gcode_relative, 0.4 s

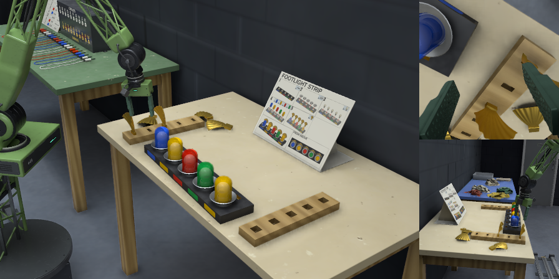R 621 76 147, 8 7 -99, -100 5 -8, 75. Base. Camera 1223 -1721 959, -16 88 -44, 98 18 0

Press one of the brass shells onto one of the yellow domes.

G91 G1 X-51.5 Y33.5 Z-1.5 A-3.0 B-4.8 C31.1 S75.5
